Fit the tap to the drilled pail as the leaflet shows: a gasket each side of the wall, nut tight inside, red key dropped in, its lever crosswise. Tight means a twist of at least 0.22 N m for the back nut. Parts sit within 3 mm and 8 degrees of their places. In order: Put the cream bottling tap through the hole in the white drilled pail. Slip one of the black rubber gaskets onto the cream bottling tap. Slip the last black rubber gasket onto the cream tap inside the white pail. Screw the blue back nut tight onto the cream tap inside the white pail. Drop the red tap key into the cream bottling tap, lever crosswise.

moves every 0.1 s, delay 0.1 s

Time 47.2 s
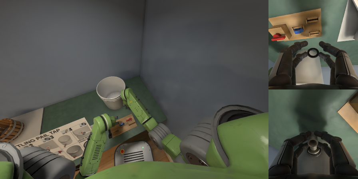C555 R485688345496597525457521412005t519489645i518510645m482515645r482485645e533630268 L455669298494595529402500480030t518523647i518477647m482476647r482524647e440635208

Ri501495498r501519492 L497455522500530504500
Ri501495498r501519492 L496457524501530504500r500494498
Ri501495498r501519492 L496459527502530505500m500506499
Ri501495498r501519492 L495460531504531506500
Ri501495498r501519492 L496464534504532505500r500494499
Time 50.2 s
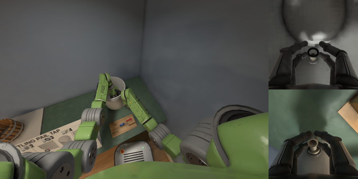C555 R485689345496597525457521412005t519489645i518510645m482515645r482485645e533631267 L460686355528595487541501591030t518523647i518477647m482477647r482523647e446617287

Ri501495498m501480491r501519492
Ri501495498m501480491r501519492
Ri501495498m501480491r501519492
Ri501495498m501480491r501519492 L502500499
Ri501495498m501480491r501519492 L504500498501500501500
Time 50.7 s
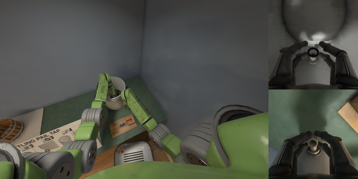C555 R485689345496597525457521412005t519489645i518510645m482515645r482485645e533631267 L460686355528595487541500591030t518523647i518477647m482477647r482523647e446617287

Ri501495498m501480491r501519492 L506499497
Ri501495498m501480491r501519492 L507499497501500502500r500492498
Ri501495498m501480491r502519492 L506500497
Ri501495498m501480491r502519492 L505500497
Ri501495498m501480491r502519492 L504499498
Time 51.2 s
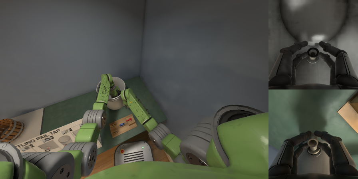C555 R485689345496597525457521412005t519489645i518510645m482515645r482485645e533631267 L463686354526596488541500591030t518523647i518477647m482477647r482523647e447619285

Ri501495498m501480491r502519492 L502499498
Ri501495498m501480491r502519492
Ri501495498m501480491r502519492
Ri501495498m501480491r502519492
Ri501495498m501480491r502519492 Lr500492497
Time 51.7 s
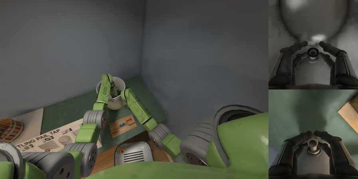C555 R485689345496597525457521412005t519489645i518510645m482515645r482485645e533631267 L464686354526596488541500591030t518523647i518477647m482477647r482523647e448619284

Ri501495498m501480491r502519492
Ri501495498m501480491r502519492 L501499499
Ri501495498m501480491r502519492 L502499498r500493498
Ri501495498m501480491r502519492 L503500498m500508498
Ri501495498m501480491r502519492 L503500498
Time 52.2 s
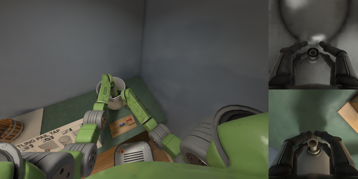C555 R485689345496597525457521412005t519489645i518510645m482515645r482485645e533631267 L464686354526596488541500591030t518523647i518477647m482477647r482523646e448619284

Ri501495498m501480491r502519492 L503499498
Ri501495498m501480491r502519492 L504499497
Ri501495498m501480491r502519492 L504500497
Ri501495498m501480491r502519492 L504500497
Ri501495498m501480491r502519492 L504499497r500493499
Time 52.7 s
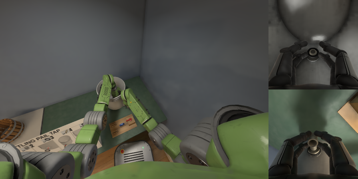C555 R485689345496597525457521412005t519489645i518510645m482515645r482485645e533631267 L466686353526596488541500591030t518523647i518477647m482477647r482523646e449620283

Ri501495498m501480491r502519492 L503499498
Ri501495498m501480491r502519492
Ri501495498m501480491r502519492
Ri501495498m501480491r502519492
Ri501495498m501480491r502519492
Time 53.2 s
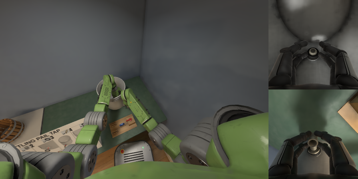C555 R485689345496597525457521412005t519489645i518510645m482515645r482485645e533631267 L467686353526596488540500591030t518523647i518477647m482477647r482523647e449620283

Ri501495498m501480491r502519492 Lt500503500i500497500m500505498r500496498
Ri501495498m501480491r502519492 Lt500508500i500492500m500499499r500502499
Ri501495498m501480491r502519492 Lt500511500i500489500m500493499r500508499
Ri501495498m501480491r502519492 Lm500492499r500510499
Ri501495498m501480491r502519492 L501499499m500491500r500511500
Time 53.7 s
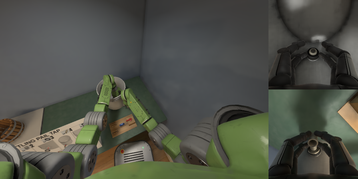C555 R485689345496597525457521412005t519489645i518510645m482515645r482485645e533631267 L467686353526596488540500591047t518532647i518469647m482474646r482526646e449620283

Ri501495498m501480491r502519492 Lm500491500r500510500
R500499499i501495498m501480491r502519492 Lm500492501r500509500
Ri501495498m501480491r502519492 Lm500492501
Ri501495498m501480491r502519492 Lm500493501r500507501
Ri501495498m501480490r502519491 L499497500r500507501
Ri501495498m501480490r502519491 L495493501
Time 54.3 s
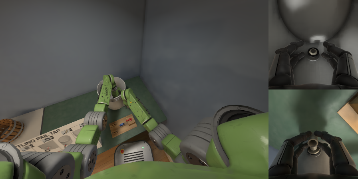C555 R485689344497597524457521412005t519489645i518510645m482515645r482484645e533631267 L467686353526596488541500591052t518534647i518466647m482467646r482533645e449620283

Ri501495498m501481491r502519491 L488483504501500501500
Ri501495498m501481491r502519491 L483473507502500502500m500500501r500500501
Ri501495498m501481491r502519491 L482462507502500503500m500503500r500496500
Ri501495498m501481491r502519491 L482454506501500504500m500504500
Ri501495498m501481491r502519491 L484448504501499505500r500496500
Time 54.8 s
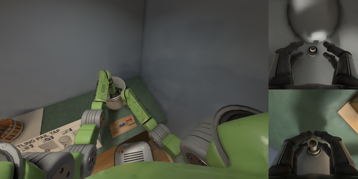C555 R485689344496597524457521412005t519489645i518510645m482515645r482484645e533631267 L460675356524597491540499591053t518534647i518466647m482462647r482538647e447615284

Ri501495498m501481491r502519491 L488445503501498504500
Ri501495498m501481491r502519491 L491445500501493502500
Ri501495498m501481491r502519492 L492447497501486501500
Ri501495498m501481491r502519492e500501501 L493456491501476499500e496483490
Ri501495498m501481491r502519492e500502501 L494466487501468497500e496491482
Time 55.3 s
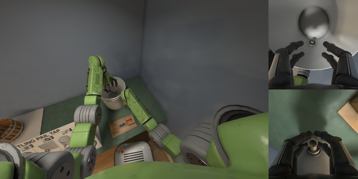C555 R485689344496597524457521412005t519489645i518510645m482515645r482484645e533631267 L453646357520598496529498596053t518534647i518466647m482465647r482535647e445603284

Ri501495498m501481491r502519492 L495477483501465497500
Ri501495498m501481491r502519491 L496486480502464497500
Ri501495498m501481491r502519491 L496493478503466497500
Ri501495498m501481491r502519492 L497497474503469497500
Rt499504498i501495498m501481491r502519492 L499500470502474499500
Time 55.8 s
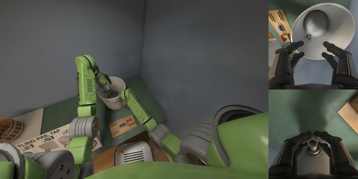C555 R485689345496597524457520412005t519489645i518510645m482515645r482484645e533632267 L450634349522596515466493594053t518534647i518466647m482465647r482534647e444608270

Ri501495498m501481491r502519492 L500502465502479500500
Ri501495498m501481491r502519492 L501506460502485500500
Ri501495498m501481491r502519492 L503510456501490501500
Ri501495498m501481491r502519492 L506515454499496502500
Ri501495498m501481491r502519492 L508521453498501502500
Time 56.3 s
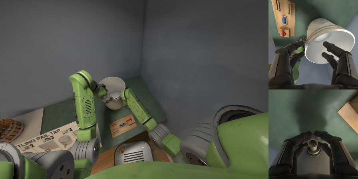C555 R485689345496597524457520412005t518489645i518510645m482515645r482485645e533632267 L450636329515595528435488575053t518534647i518466647m482465647r482534647e447619248

Ri501495498m501481491r502519492 L511528455496505502500
Ri501495498m501481491r502519492 L515534459495508503500
Ri501495498m501481491r502519492 L518541464494509503500
Ri501495498m501481491r502519492 L519545470493510502500
Ri501495498m501481491r502519492 L520548476492510502500
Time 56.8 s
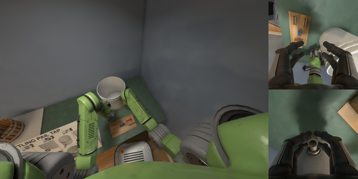C555 R485689345496597524457521412005t518489645i518510645m482515645r482485645e533632268 L457653307512597521443490582053t518534647i518466647m482465647r482534647e448626225

Ri501495498m501481491r502519492 L520549481492509502500
Ri501495498m501481491r502519492 L517546486494508502500
Ri501495498m501481491r502519492 L513539490495506502500
Ri501495498m501481491r502519492 L509527493497504501500
Ri501495498m501481491r502519492 L505515496499502500500
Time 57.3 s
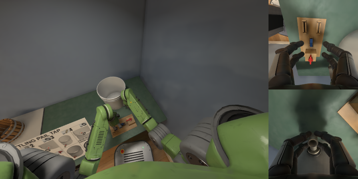C555 R485689345496597525457521412005t518489645i518510645m482515645r482485645e533632268 L466678297510599506457499590053t518534647i518466647m482465647r482534647e445633220

Ri501495498m501481491r502519492 L502507498
Ri501495498m501481491r502519492
Ri501495498m501481491r502519492
Ri501495498m501481491r502519492
Ri501495498m501481491r502519492
Ri501495498m501481491r502519492
Rt500503499i501495498m501481491r502519492 L501500499t500497500i500503500m500503500r500497500
Ri501495498m501481491r502519492 L500504499t500495500i500505500m500505500r500495500
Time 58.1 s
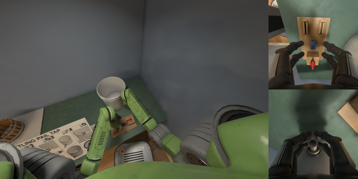C555 R485689345496597524457521412005t518489645i518510645m482515645r482485645e533632268 L467683296510599505459500591053t518534647i518466647m482465647r482534647e444634219

Ri501495498m501481491r502519492 L500509499t500495500i500505500m500505500r500495500
Ri501496498m501481491r502519492 L500515499t500495500i500505500m500505500r500495500
Ri501496499m501481492r502519492 L499519499t500495500i500505500m500505500r500495500
Ri501496499m501481492r502519492 L499519499499500500500t500498499i500503499m500503499r500497499
Ri501495499m501481492r502519492 L500516499t500494499i500509498m500509498r500491498
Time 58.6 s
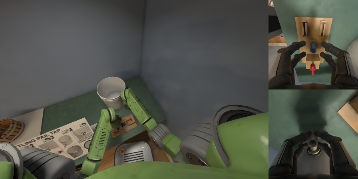C555 R485689345496597525457521412005t519489645i518510645m482515645r482484645e533632268 L467689296510599505459500591039t518528647i518472647m482472647r482528647e444635219

Ri501495498m501481491r502519492 L501511499t500499500i500502500m500502500r500498500
Ri501495498m501481491r502519492 L500506499t500494499i500508498m500508498r500492498
Ri501496498m501481491r502519492 L500502499t500501501i500498501m500498501r500502501
Ri501496498m501481491r502519492
Ri501496498m501481491r502519492
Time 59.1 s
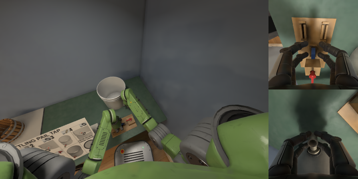C555 R485689345496597524457521412005t519489645i518510645m482515645r482484645e533632268 L467695296510599504459501591027t518522646i518479645m482479645r482521645e444636219

Ri501496498m501481491r502519492
Ri501496498m501481491r502519492 Lt500497500i500503500m500502500r500497500
Ri501496499m501481492r502519492 Lt500494500i500505500m500505500r500495500
Ri501495499m501481492r502519492
Ri501495499m501481492r502519492 Lt500494500i500505500m500505500r500495500
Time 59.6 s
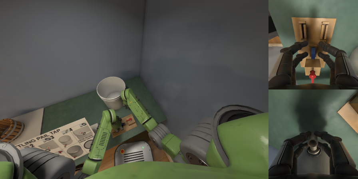C555 R485689345496597524457521412005t519489645i518510645m482515645r482484645e533632268 L467695296510599504459501591025t518521647i518479647m482478646r482521647e444636219

Ri501495498m501481491r502519492 Lt500494500i500505500m500505500r500495500
Ri501496498m501481491r502519492 Lt500494500i500505500m500505500r500495500
Ri501496498m501481491r502519492 Lt500494500i500505500m500505500r500495500
Ri501496498m501481491r502519492 Lt500494500i500505500m500505500r500495500
Ri501496498m501481491r502519492 Lt500494500i500505500m500505500r500495500
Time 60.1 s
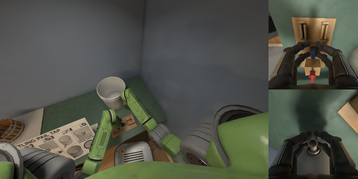C555 R485689345496597524457521412005t519489645i518510645m482515645r482484645e533632268 L467695296510599504459501591010t518512647i518486647m482485647r482515647e444636219

Ri501496498m501481491r502519492 Lt500494500i500505500m500505500r500495500
Ri501496498m501481491r502519492 Lt500495500i500505500m500501500r500499500
Ri501495499m501481492r502519492 Li500505500m500500499
Ri501495499m501481492r502519492 L501499499i500505499m500500499r500500499
Ri501495499m501481492r502519492 L501496499t500496497i500505497m500507497r500492497
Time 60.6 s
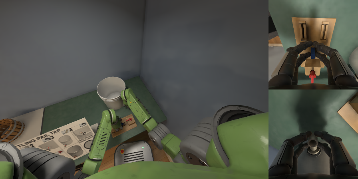C555 R485689345496597524457521412005t519489645i518510645m482515645r482484645e533632268 L467695296510599504459501591000t518505647i518491647m482487647r482513647e444636219

Ri501495498m501481491r502519492 L500493499t500491495i500511494m500514495r500486494
Ri501496498m501481491r502519492 L499489498t500487493i500517491m500520492r500480491
Ri501496498m501481491r502519492 L497486494m500520492r500480491
Ri501496498m501481491r502519492 L491489487
Ri501496498m501481491r502519492 L486495479
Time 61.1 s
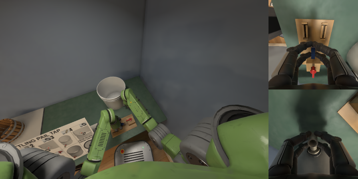C555 R485689345496597524457521412005t519489645i518510645m482515645r482484645e533632268 L466689295510599504459500591000t518503646i518493646m482489646r482511646e444635218

Ri501496498m501481491r502519492 L483499475m500519491
Ri501496498m501481491r502519492 L483501476
Ri501496499m501481492r502519492 L488504483e503498482
Ri501496499m501481492r502519492e500498500 L494506491e501503490
Ri501495499m501481492r502519492 L498505496500500501500
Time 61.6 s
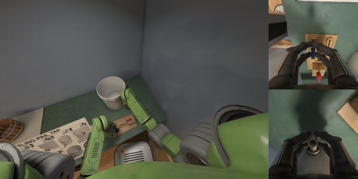C555 R485688345496597525457521412005t519489645i518510645m482515645r482484645e533631268 L458689284510599504459500591000t518503646i518493646m482489646r482511646e445631206

Ri501495498m501481491r502519492 L500503499
Ri501495498m501481491r502519492
Ri501496498m501480491r502519492
Ri501496498m501481491r502519492
Ri501496498m501481491r502519492
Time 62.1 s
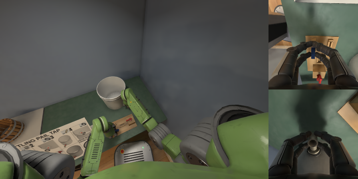C555 R485689345496597525457521412005t519489645i518510645m482515645r482484645e533631268 L458691283509599504459500591000t518503646i518493646m482489646r482511646e445632204

Ri501496498m501481491r502519492 Lm500518492r500481492
Ri501496498m501481491r502519492 Lt500499498i500506496m500509496r500491496
Ri501496499m501481492r502519492 Lt500518501i500487500m500490499r500510499
Ri501496499m501481492r502519492 Lt500529501i500473501m500478500r500523500
Ri501495499m501481492r502519492 Lt500528501i500472502m500475500r500525500
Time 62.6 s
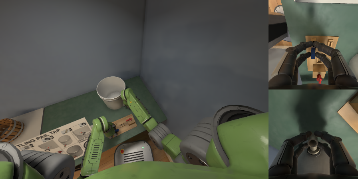C555 R485689345496597525457521412005t519489645i518510645m482515645r482484645e533631268 L458691283509599504459500591007t518512646i518489645m482486646r482514646e445632204

Ri501495498m501481491r502519492 Lt500517500i500481501m500482501r500518501
Ri501495498m501481491r502519492 Lm500492500r500507500
Ri501496498m501481491r502519492 Lm500498500
Ri501496498m501481491r502519492 L500500499500499500500
Ri501496498m501481491r502519492 L501500499501494499500
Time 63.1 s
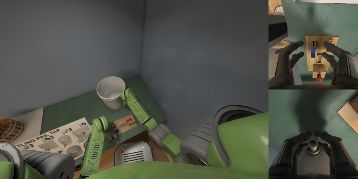C555 R485689345496597525457521412005t519489645i518510645m482515645r482484645e533631268 L458691283509599504459500591054t518535647i518465647m482464647r482535647e445632204

Ri501496498m501481491r502519492 L503499498502488499500
Ri501496499m501481492r502519492 L504499496503478498500
Rt499504499i501496499m501481492r502519492 L505500495505470498500
Ri501496499m501481492r502519492 L507500495507466499500
Ri501495498m501481491r502519492 L508501495508464500500
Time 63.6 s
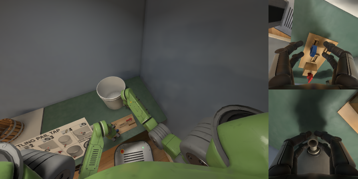C555 R485689345496597525457521412005t518489645i518510645m482515645r482485645e533631268 L459691282508599514427497569055t518535647i518465647m482464647r482535647e443631199

Ri501495498m501481491r502519492e500499500 L508502495508464502500e460502498
Ri501495498m501481491r502519492 L508502497509464504500
Ri501495498m501481491r502519492 L508503498508464507500
Ri501495498m501481491r502519492 L509504499507464509500
Ri501495498m501481491r502519492 L509506500506465511500
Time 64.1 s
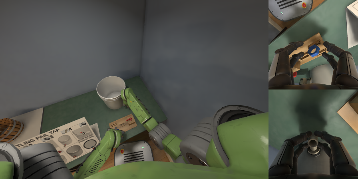C555 R485688345497597525457521412005t518489645i518510645m482515645r482484645e533629268 L463691281485595528402482506055t518535647i518465647m482464647r482535647e423632203

Ri501495498m501481491r502519492 L508507501504467512500
Ri501495498m501481491r502519492 L507506501502475509500
Ri501495498m501481491r502519492 L505505500501484506500
Ri501495498m501481491r502519492 L503503499500492503500
Ri501495498m501481491r502519492
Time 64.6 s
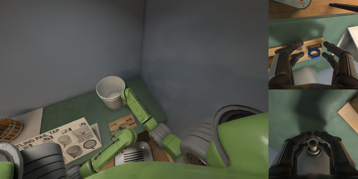C555 R485688345496597524457521412005t518489645i518510645m482515645r482485645e533629268 L465694281458588521414468461055t518535647i518465647m482464647r482535647e430638222

Ri501495498m501481491r502519492
Ri501495498m501481491r502519492
Ri501495498m501481491r502519492
Ri501495498m501481491r502519492
Ri501495498m501481491r502519492 L500500500
Ri501495498m501481491r502519492 L499500500
Ri501495498m501481491r502519492
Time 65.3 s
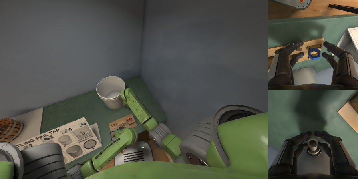C555 R485688345496597524457521412005t518489645i518510645m482515645r482485645e533629268 L465694282458588520414468461055t518535647i518465647m482464647r482535647e431639222

Ri501495498m501481491r502519492
Ri501495498m501481491r502519492
Ri501495498m501481491r502519492
Ri501495498m501481491r502519492 L500499499
Ri501495498m501481491r502519492 L499499498
Ri501495498m501481491r502519492 L498500497
Ri501495498m501481491r502519492 L498500498
